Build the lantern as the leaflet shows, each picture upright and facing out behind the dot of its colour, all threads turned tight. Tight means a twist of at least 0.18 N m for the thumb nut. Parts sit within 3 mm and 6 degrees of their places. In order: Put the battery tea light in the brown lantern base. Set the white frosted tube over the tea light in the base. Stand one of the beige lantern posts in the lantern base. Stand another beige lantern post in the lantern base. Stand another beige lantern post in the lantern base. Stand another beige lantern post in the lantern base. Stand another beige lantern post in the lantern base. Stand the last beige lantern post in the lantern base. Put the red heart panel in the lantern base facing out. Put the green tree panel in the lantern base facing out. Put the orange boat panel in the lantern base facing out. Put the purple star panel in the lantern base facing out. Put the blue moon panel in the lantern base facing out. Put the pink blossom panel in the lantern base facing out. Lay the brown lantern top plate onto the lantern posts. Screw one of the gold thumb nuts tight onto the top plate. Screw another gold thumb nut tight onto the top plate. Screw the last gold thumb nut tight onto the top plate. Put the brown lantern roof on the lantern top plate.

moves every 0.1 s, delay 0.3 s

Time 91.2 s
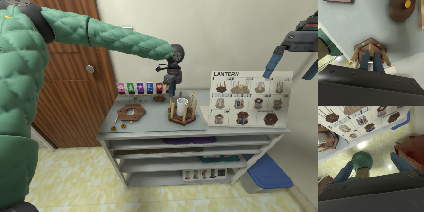C535 R608533338500600500599500483110e688517249 L519580384500600500561500579014e399495356

hold
hold
L499498499
hold
hold
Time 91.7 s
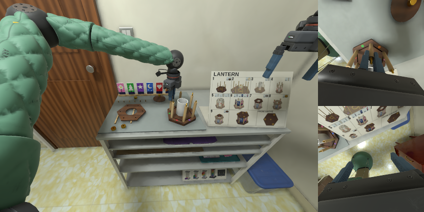C535 R608533338500600500599500483110e688517249 L519583384500600500561500579014e399496356

L499498499500500500515
hold
hold
hold
L499497499
L499491499
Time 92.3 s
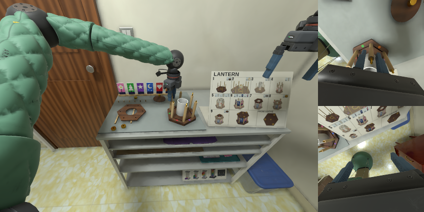C535 R608533338500600500599500483110e688517249 L519583384500600500561500579029e400496356

L499482499e503494498
L498468499e502488495
L498457501500499500500e501487493
L494462514500492500500e501490495
L489474529500485500500e502496498
L485491543500483500500e504504504
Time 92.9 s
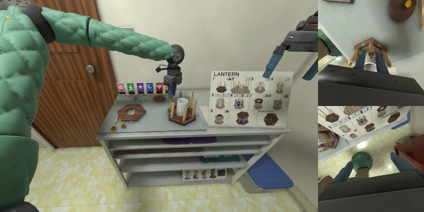C535 R609533338500600500599500483110e688518249 L519573384500600500561500579029e398491353

L482504552500482500500e506511508
L481509554500482500500e508513511
L482508553501483500500e509514511
L481508553501483500500e512514512
L482509551501483500500e514515513
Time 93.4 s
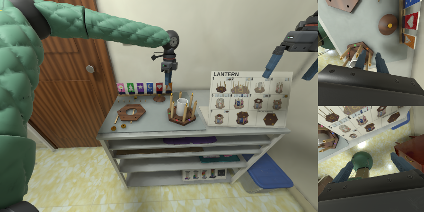C535 R609533338500600500599500483110e688517249 L512567408500600499533501594029e398491353

L483508548501484500500e516515513
L486508541501486500500e516515512
L490510527501490500500e514513511
L493512516501492500500
L496512506
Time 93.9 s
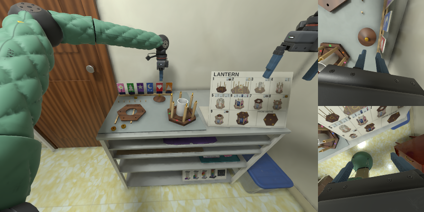C535 R609533337500600500599500483110e688518248 L504571433500600499506501600029e403497358

L499509501
hold
hold
hold
hold
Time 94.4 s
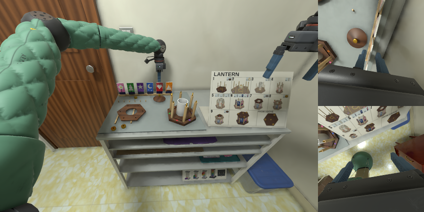C535 R609533337500600500599500483110e688518248 L502578439500600500496500600029e404500360

L498499499
hold
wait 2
L499503499500500500494
L499508499
L499513499
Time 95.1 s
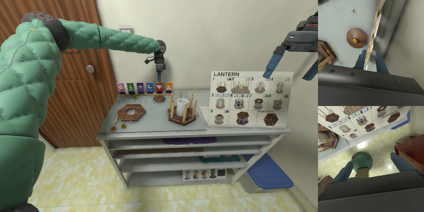C535 R609533337500600500599500483110e688518248 L501578439500600500497500600029e404500360

L499516499e508510507
L499514499
L500508499
L499503499
L499500499
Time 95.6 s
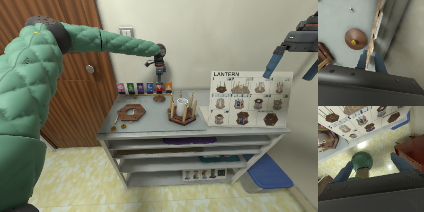C535 R609533337500600500599500483110e688518248 L502585439500600500497500600023e404503361

hold
hold
L499499499500499500478
hold
L499498499500500500500
hold
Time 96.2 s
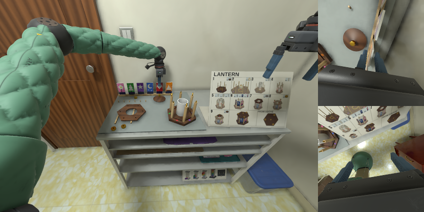C535 R609533337500600500599500483110e688518248 L502586439500600500496500600023e404504361

hold
hold
L499494498
L499487498
L499475498499501500500e507496500
L499464498499503500500e507492498
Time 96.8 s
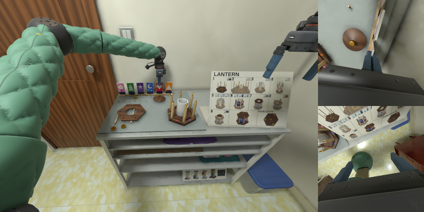C535 R609533337500600500599500483110e688518248 L502586439500600501496499600003e404503361

L499453499500505500500e508489497
L499445499500506500500e508486496
L502442492500508500500e508483494
L506446479500510500500e505482492
L510459464500510500500e501485492
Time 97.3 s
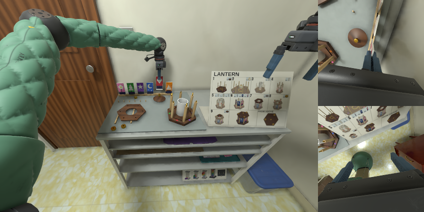C535 R609532337500600500599500483110e688517248 L502568439500600500502500600003e404495358

L514476452500509500500e497488492
L517490446500509500500e496491493
L518497443499508500500e498493495
L518499441499508500500e499493495
L518499442499508499500e501494496
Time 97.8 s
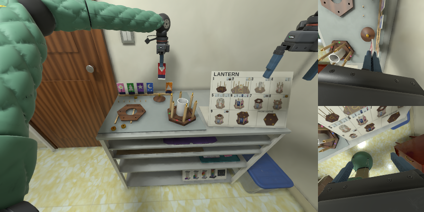C535 R609533337500600500599500483110e688517249 L507547422500600501519499598003e401485351

L519499441499508499500e503493497
L518499442499507500500e506494498
L518499444500507500500e509494499
L516500448500507500500e510494499
L514499454499506500500e511494500
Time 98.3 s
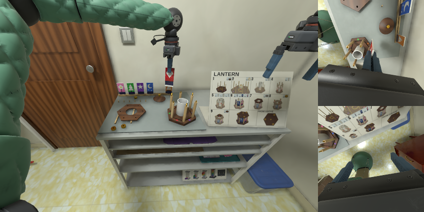C535 R609533338500600500599500483110e688518249 L518547391500600500534500594003e399479346

L512499460499506500500e511496501
L509503471499505499500e509500503
L505510483499504499500
L501513492
L499511497500501500500
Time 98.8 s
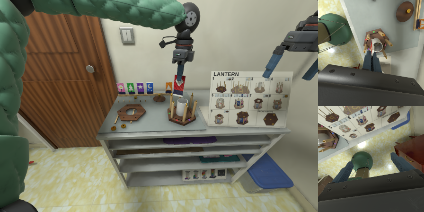C535 R608533338500600500599500483110e688517249 L526547366499600501545500589003e402475344

L499506499
hold
hold
hold
hold
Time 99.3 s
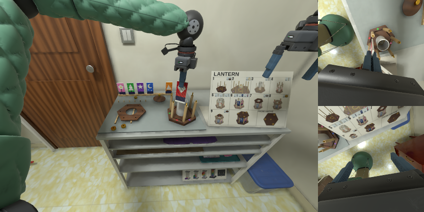C535 R608532338500600500599500483110e688517249 L527552363500600500548500588003e403477346

hold
L498501500
L498504500
L498511499
L498518499e505507508
L499528499e507510510
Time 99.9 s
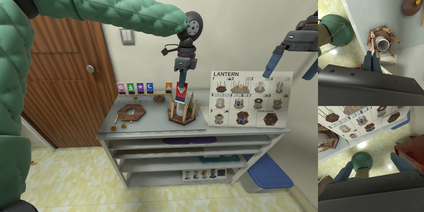C535 R608532338500600500599500483110e688517249 L527554363500600500548500588003e403477346

L499536499e508515513
L499538499e508518514
L499533500e508516513
L499524500e507512511
L499517498
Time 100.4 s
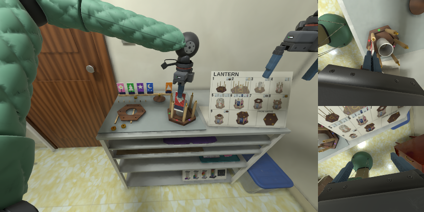C535 R608533338500600500599500483110e688517249 L527572363500600500548500588003e405483351

L499511498
L498508499
L499506500
L499505500
L499505499
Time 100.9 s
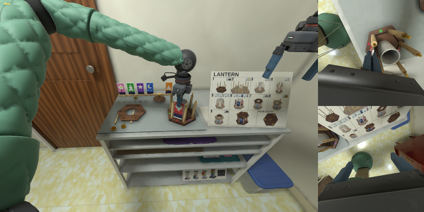C535 R608533338500600500599500483110e688518249 L527581363500600500548500588003e406487354

L498505499
L499502499
hold
hold
L499499499500500500510
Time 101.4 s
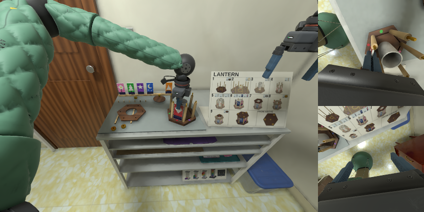C535 R608533338500600500599500483110e688518249 L527584363500600500548500588003e407489355

L498499499500500500505
hold
hold
hold
hold
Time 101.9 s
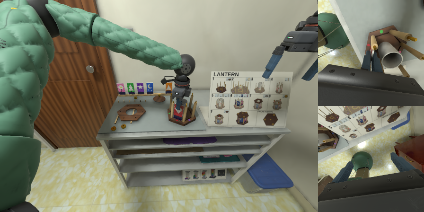C535 R608533338500600500599500483110e688518249 L527584363500600500548500588006e407488355

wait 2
L499495499
L499488499e503497499
L499482500e502494497
L499478499e501495497
L499480499e501497498
L499485499
L499491499
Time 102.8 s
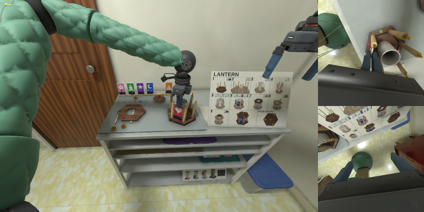C535 R608533338500600500599500483110e688518249 L527578363500600500548500588006e406485352

L499496499
hold
hold
L495496503500499500516
L488493509500497500500
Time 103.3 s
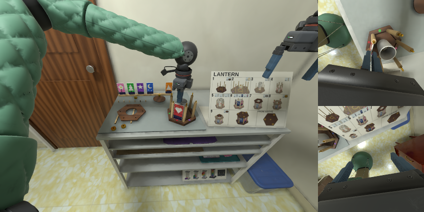C535 R608533338500600500599500483110e688517249 L527573363500600500548500588006e405484351

L476494520500495500500e482506498
L464498531500494500500e474510496
L457499538500493500500e470514496
L455500539500492500500e469515495
L455499540501492500500e471514495
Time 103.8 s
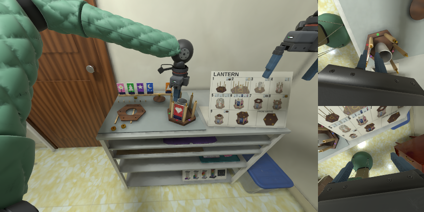C535 R608533338500600500599500483110e688517249 L517572372500600500542500591022e396485349

L456499540501492500500e474514495
L455499540500492500500e477513495
L454500540500492500500e479514496
L454499540501492500500e482514497
L455500540501492501500e485513498
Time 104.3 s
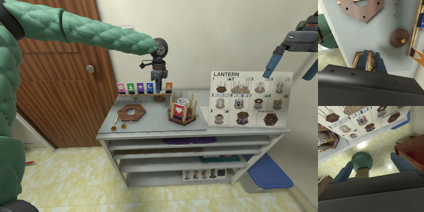C535 R609533338500600500599500483110e688518249 L496572392500600500529500596022e379492344

L454499541500492501500e488513499
L455499540500492500500e490512500
L454499540501492500500e491512500
L457499538501492500500e495511502
L460499536501493500500e498511504
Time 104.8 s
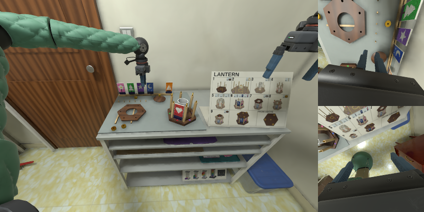C535 R609533338500600500599500483110e688518249 L471572415500600499514501599022e368499341

L466500531501494500500e501509506
L474505523500494501500
L481509515500495501500
L490510507501497500500
L496508502501498500500
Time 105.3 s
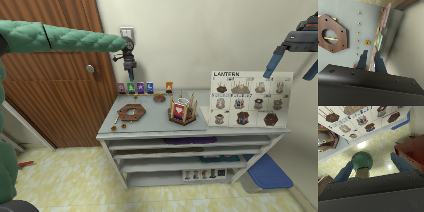C535 R609533338500600500599500483110e689518248 L449574435500600499499501600022e365503341

L499504500
hold
hold
hold
hold
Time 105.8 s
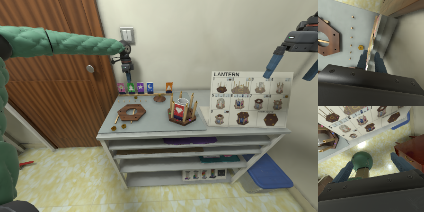C535 R609533338500600500599500483110e688518248 L447578438500600500496500600022e364505341

hold
hold
hold
L500499499
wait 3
L500503498
L500508498
L500513499
L499515499
L499513499e502517509
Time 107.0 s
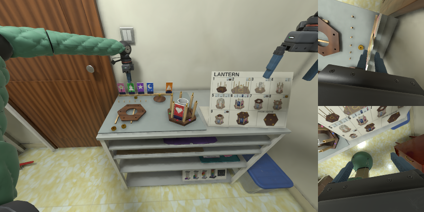C535 R609533338500600500599500483110e688518248 L447580437500600500496500600022e364506342

L499509499e501517508
Le503511507
hold
L500498499
hold
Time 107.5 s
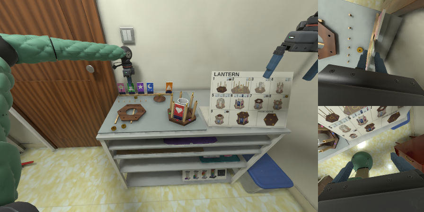C535 R609533338500600500599500483110e688518248 L447586437500600500496500600022e363512343

L500499499500500500478
hold
hold
hold
L499497498
L499490498
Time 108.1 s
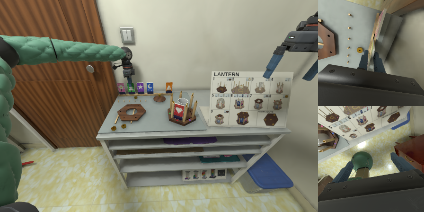C535 R609533338500600500599500483110e688518248 L447586437500600500496500600004e363512343

L499481498
L499470498e507492502
L500460498499501500500e508487500
L500449499500506500500e509485500
L502444498500512500500e510484500
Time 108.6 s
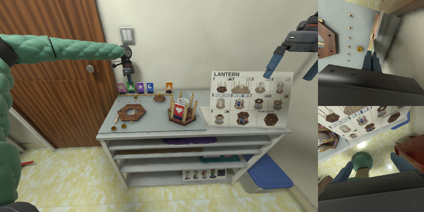C535 R609533337500600500599500483110e689518248 L447581437500600500496500600003e363509342

L513450488500520500500e510487501
L526463476500526500500e511489502
L537478467500527500500e511492504
L543490462500525500500e513495507
L545495461500524500500e515496509
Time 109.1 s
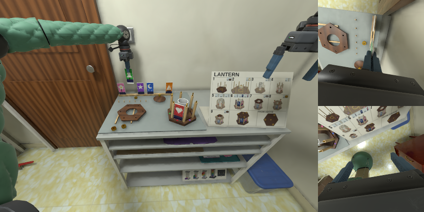C535 R609533338500600500599500483110e689518248 L453554432500600500525500597003e366501340

L546496460500524499500e517496510
L545495460499524499500e518496511
L545495460499525500500e521496512
L546495460500525500500e524495513
L545495460500524499500e525496513
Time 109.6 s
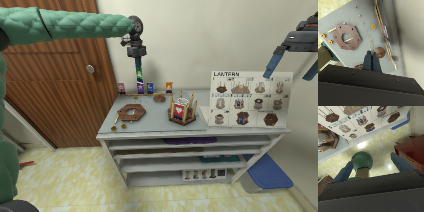C535 R609533338500600500599500483110e688518248 L478550412500600500566500575003e371497342

L545495460499524499500e527496514
L544495461499524500500e530495514
L542495463500523500500e530496514
L538496466500520499500e528498513
L533496470500518499500e527499512
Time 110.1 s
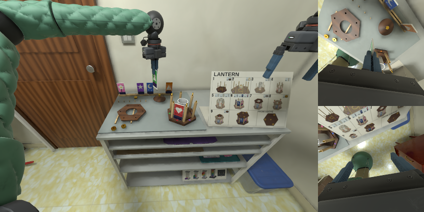C535 R609533338500600500599500483110e688518249 L500548392500600500591500541003e384492347

L525497476500515499500e523502511
L515505485500511500500e516505510
L507513493500508500500e510508509
L500512498
L499508499
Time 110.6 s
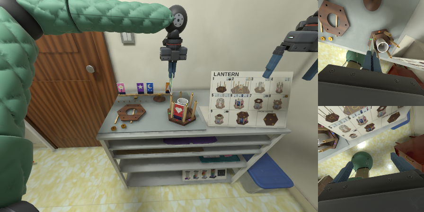C535 R608533338500600500599500483110e688517249 L519548376500600500600500506003e395491352

hold
hold
hold
L498499499
hold
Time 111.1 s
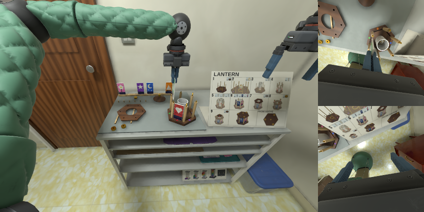C535 R609533338500600500599500483110e688517249 L520553376500600500600500503003e395493353

hold
hold
L499501499
L498504499
L498510500
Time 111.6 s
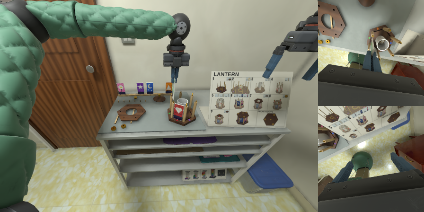C535 R609533338500600500599500483110e688517249 L520553376500600500600500503003e395493353

L499517500
L499528499e504514509
L499536499e504516510
L499536499e504517510
L499533499e504518510
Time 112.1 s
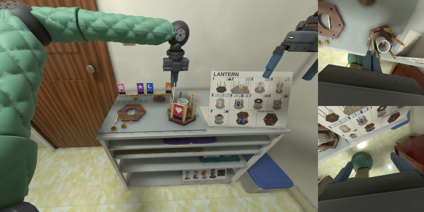C535 R609533338500600500599500483110e688518249 L520564376500600500600500503003e395497355

L498525499e504514508
L499517499e504510506
L499511499
L499507499
L499505499
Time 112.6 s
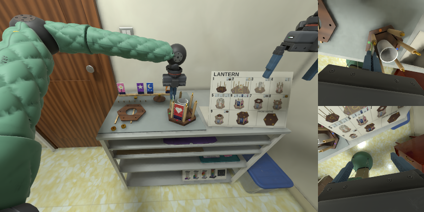C535 R609533338500600500599500483110e688517249 L520579376500600500600500503003e396503358

L499505500
L499506500
L499505499
L499503499
hold
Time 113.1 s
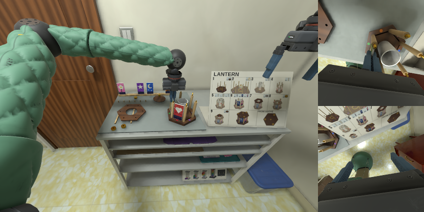C535 R609533338500600500599500483110e688517249 L520582376500600500600500503003e396505359

hold
hold
L498498499500500500510
L498498499500500500505
hold
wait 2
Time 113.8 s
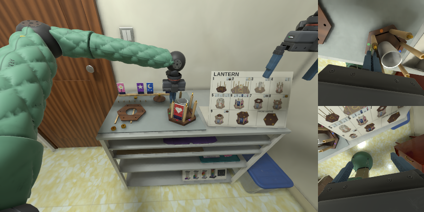C535 R609533338500600500599500483110e688517249 L519583376500600500600500503004e396506359

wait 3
L499495499
L499489499
L499483499e502495499
L499478499e502492498
L499479500e502494498
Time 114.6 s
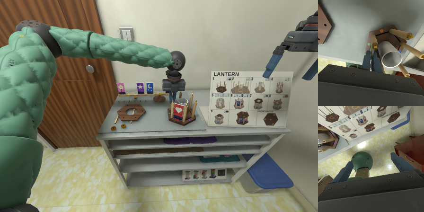C535 R609533338500600500599500483110e688517249 L519582375500600500600500503006e396505359

L499485499e503498500
L499491499e503500501
Le503501502
hold
hold
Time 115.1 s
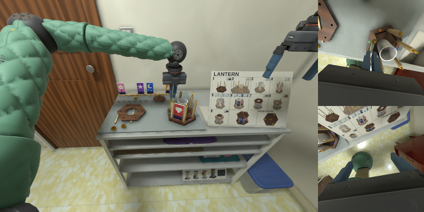C535 R609533338500600500599500483110e688517249 L519573376500600500600500503006e395501357

hold
hold
L499492501500495500516
L499486506500488500500
L499488523500478499500e508495501
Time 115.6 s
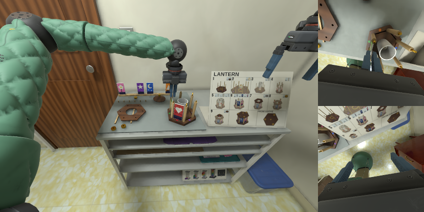C535 R609533338500600500599500483110e688517249 L519573376500600500600500503006e395501357

L499495541500469499500e512497503
L499501552500465500500e517500506
L499505556500464500500e520504509
L500505558500463500500e523505510
L499504557501464500500e525506511
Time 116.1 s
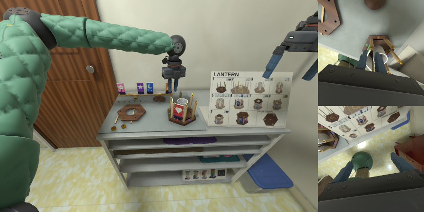C535 R609533338500600500599500483110e688518249 L520569389500600500592500540022e398498357

L499504555501465500500e527507511
L499504554501465500500e529508512
L500504550501468500500e530509512
L500504543501472500500e529509511
L499505533501477500500e525510509
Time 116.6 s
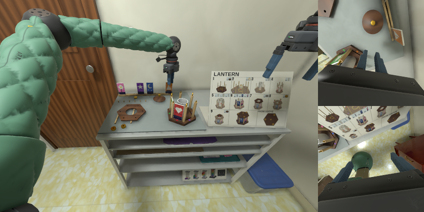C535 R608533338500600500599500483110e688517249 L520572420500600499545501589022e410499361

L499506525501481500500
L499506513501488500500
L499506504501493500500
L499503500500496500500
L499500499
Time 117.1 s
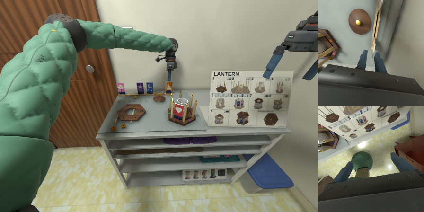C535 R608533337500600500599500483110e688517248 L520576440500600500501500600022e419502364

hold
hold
hold
L499503499
L499508499
L499514499
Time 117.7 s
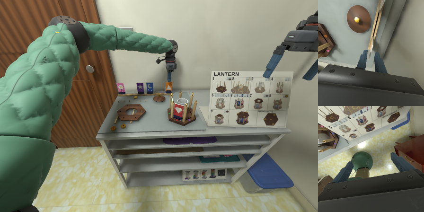C535 R608533337500600500599500483110e688517248 L520577440500600500496500600022e419502364

L499516499e507510505
L499513499
L500507499
hold
L499500499
